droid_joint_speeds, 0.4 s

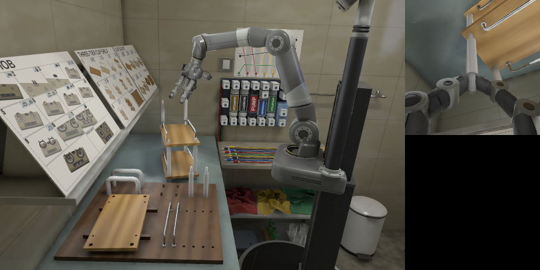R joints 1 16 -12 82 -13 77 -123, 672 -88 355, 29 3 -96, 5 100 5, 6, tips 0 -16 175, 30 99 175, 0 13 177, -30 108 171. Torso joints 694. Camera 68 1226 647, 34 -88 -33, -93 -37 3

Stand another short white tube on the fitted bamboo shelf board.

[-0.01, 0.00, 0.00, 0.03, -0.01, -0.05, 0.03, 1.00, 0.000, 0.000, 0.000, 0.000, 0.000, 0.000, 0.000, 0.000, 0.000, 0.000, 0.000, 0.000, 0.000]
